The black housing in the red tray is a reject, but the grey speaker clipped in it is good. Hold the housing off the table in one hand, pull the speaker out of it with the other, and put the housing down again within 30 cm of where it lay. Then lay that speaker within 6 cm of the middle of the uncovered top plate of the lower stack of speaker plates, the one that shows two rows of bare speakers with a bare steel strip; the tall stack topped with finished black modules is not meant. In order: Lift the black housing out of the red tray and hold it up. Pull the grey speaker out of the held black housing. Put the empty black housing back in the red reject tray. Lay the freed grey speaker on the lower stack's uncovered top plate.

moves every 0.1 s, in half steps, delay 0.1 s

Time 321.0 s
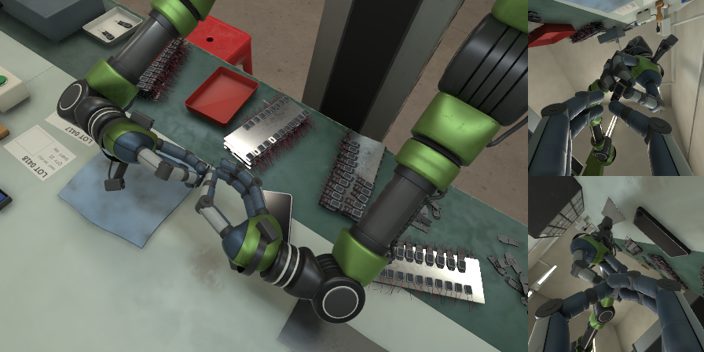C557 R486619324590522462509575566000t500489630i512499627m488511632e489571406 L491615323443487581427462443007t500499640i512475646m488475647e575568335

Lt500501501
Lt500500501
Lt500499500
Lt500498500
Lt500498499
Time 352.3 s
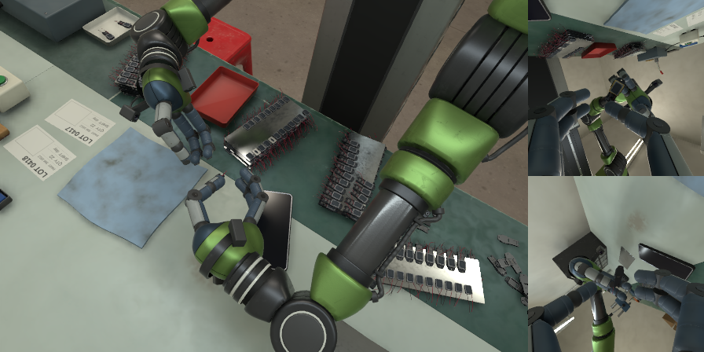C557 R484617331544545422526577559040t500471630i512528631m488528631e522568437 L492616322477516596406471482021t500494637i512456647m488456647e568564326

Rt500506500i500495500m500495500
Rt500505500i500495500m500495500
Rt500501500i500499500m500499500
Rt500505498i500497499m500497499
Rt500502500i500498500m500498500
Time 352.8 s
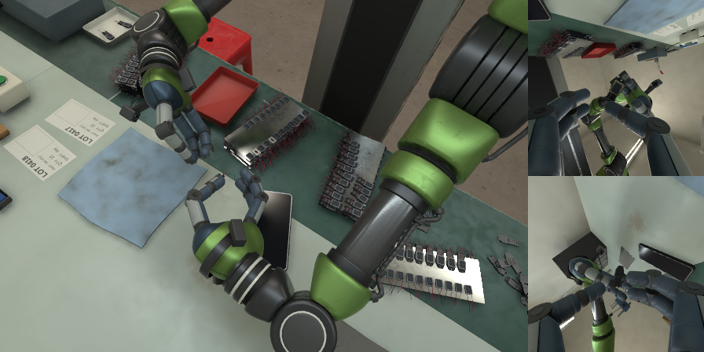C557 R484617331544545422526577559021t500481629i512519630m488519630e522568437 L492616322477516596406471482021t500494637i512456647m488456647e568564326

Rt500505498i500496499m500496499
Rt500500501i500499500m500499500
hold
hold
Rt500499500
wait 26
R503500501497504499500
R505502497496508497500
R509506496495512494500
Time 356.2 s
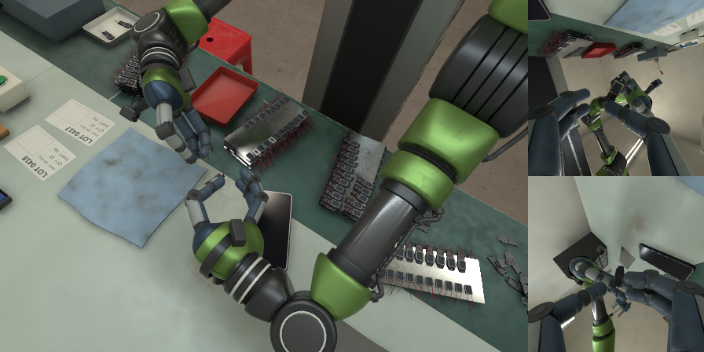C557 R484617330543544421527577558021t500480629i512518630m488518630e522568437 L492616322477516596406471482021t500494637i512456647m488456647e568564326

R511508495494516492500
R512508497494518492500
R512510497493518490500
R514508496493518490500
R513508494493518490500
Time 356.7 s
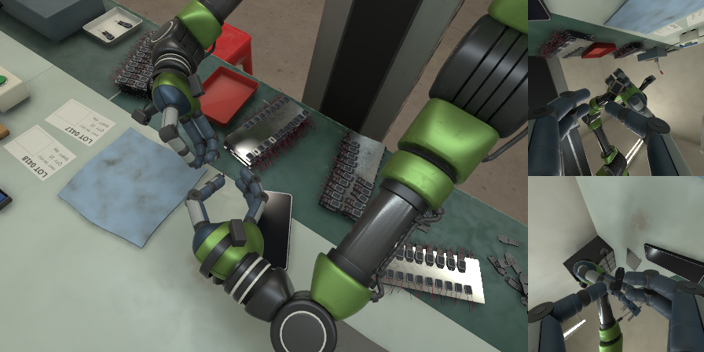C557 R486618329536539415538577551021t500480629i512518630m488518630e522567441 L492616322477516596406471482021t500494637i512456647m488456647e568564326

R514508496493520490500
R511510495494518492500
R512510492494518492500
R512512488497514493500
R512512483497510495500
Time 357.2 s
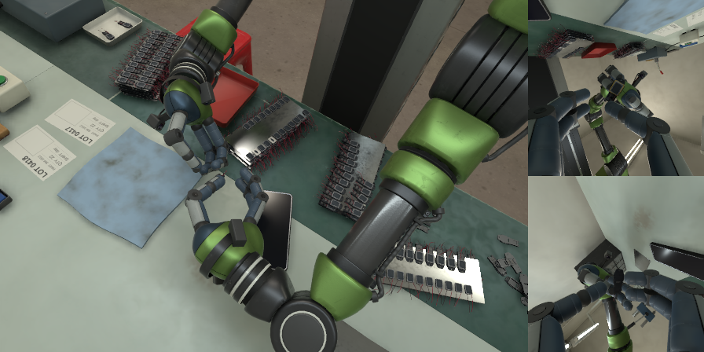C557 R488620327528533410548577543021t500480629i512518630m488518630e519567446 L492616322477516596406471482021t500494637i512456647m488456647e568564326

R511510481
R508508480
R507506481
R505504487
hold
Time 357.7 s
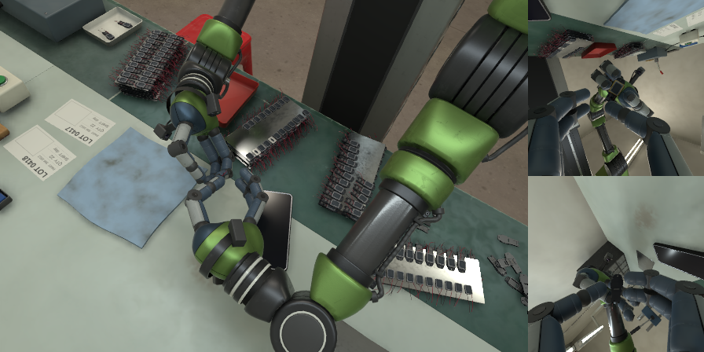C557 R489622323526532409550576541021t500480629i512518630m488518630e515568445 L492616322477516596406471482021t500494637i512456647m488456647e568564326

hold
hold
Rt500504500i500496501m500496501
Rt500505500
Rt500505500i500495500m500495500
Rt500505500i500495500m500495500
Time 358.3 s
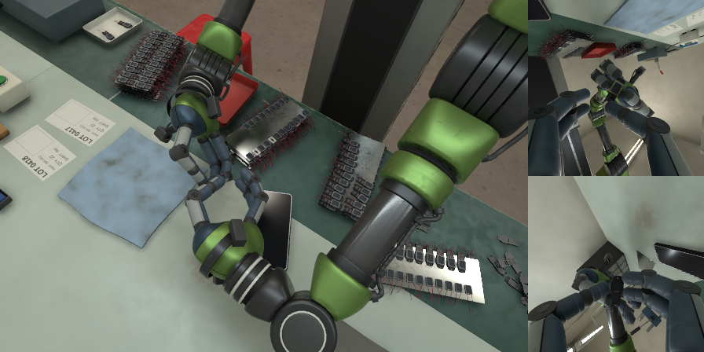C557 R489622323526532409550576541013t500485629i512515631m488515631e514568445 L492616322477516596406471482021t500494637i512456647m488456647e568564326

Rt500505500i500495500m500495500
Rt500500501i500495500m500499500
Rt500499500i500495500m500500499
Ri500495500
Rt500502499i500500499m500498499
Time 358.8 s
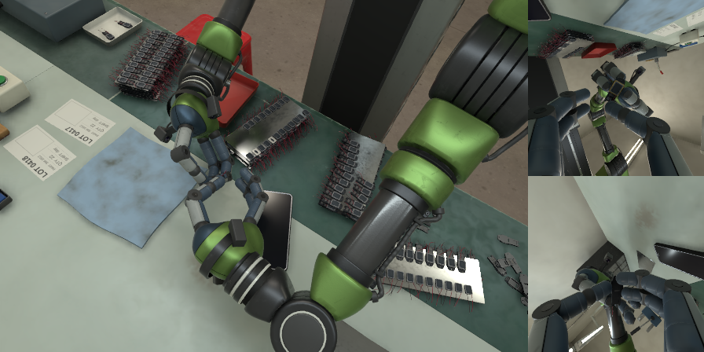C557 R489622323526532409550576541007t500486630i512507631m488514631e514568445 L492616322477516596406471482021t500494637i512456647m488456647e568564326

Rt500505498i500500499m500496499
Rt500506497i500499498m500495498
hold
Rm500494496
Rt500502499m500493496
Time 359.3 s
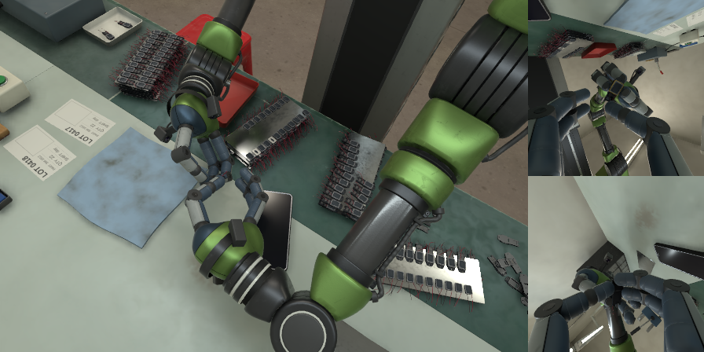C557 R489622323526532409550576541004t500489628i512507629m488514632e514568445 L492616322477516596406471482021t500494637i512456647m488456647e568564326

hold
Rt500502500
hold
hold
hold
L502498499
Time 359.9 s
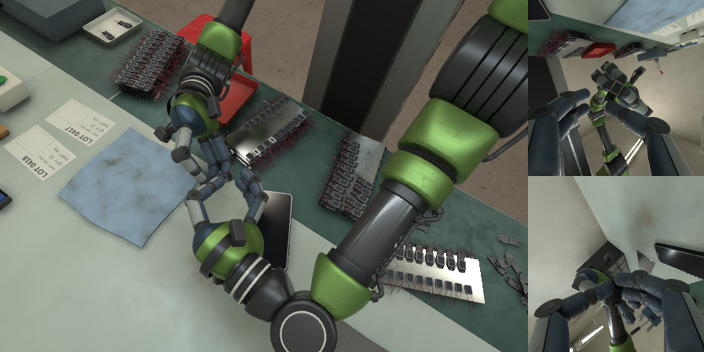C557 R489622323526532409550576541004t500489629i512506629m488514632e514568445 L492616322477516596406471482021t500494637i512456647m488456647e568564326

L504498498
L503498496
L503500496
L503500496
hold
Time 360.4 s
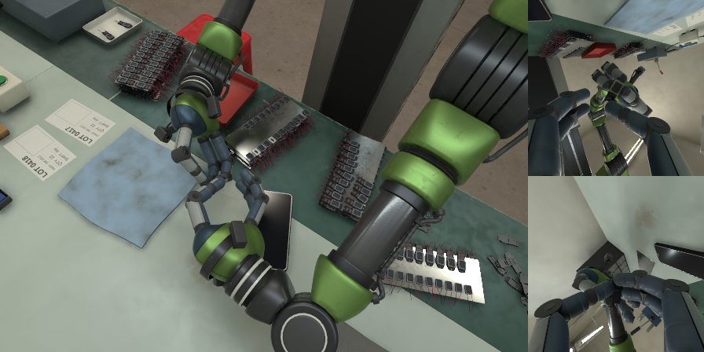C557 R489622323526532409550576541004t500489629i512506629m488514632e514568445 L492616321477516596406471482022t500495637i512456647m488456647e568564326

hold
Rt500503498i500499500m500495497
Rt500503499m500498500
Rt500502499i500499500
Ri500499500
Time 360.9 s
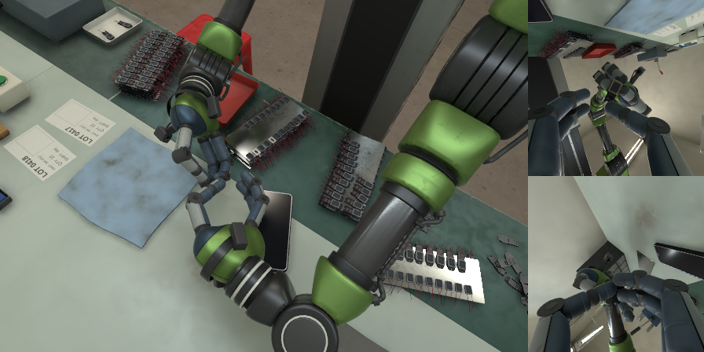C557 R489622323526532409550576541000t500493627i512505629m488508629e514568445 L492616321477516596406471482022t500495637i512456647m488456647e567563326

Rt500501500i500498500m500499500
Rm500499500
Rt500501500m500499500
Rt500502500m500499500
Ri500499500m500499500
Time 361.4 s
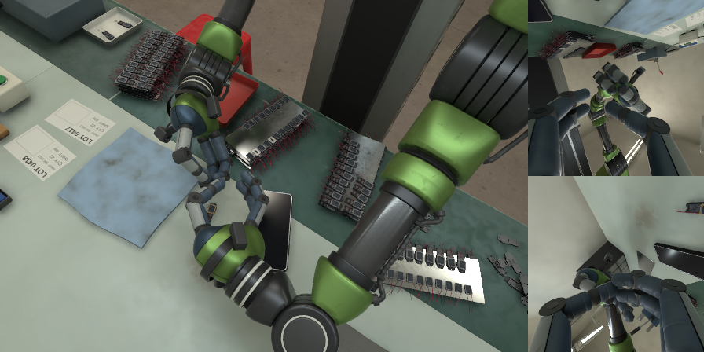C557 R489622323526532409550576541000t500494628i512504629m488506629e514568445 L492616321477516596406471482022t500495637i512456647m488456647e567563326

Ri500498500m500499500
R501496502 L502498499
R500484509t500496500i500503500m500503500 L505492487
R497470517t500489501i500511501m500510501 L510484469
R494450529t500486502i500514501m500513502 L516470441
R490436536500500504500t500489501i500513501m500511501 L520462422496500502500
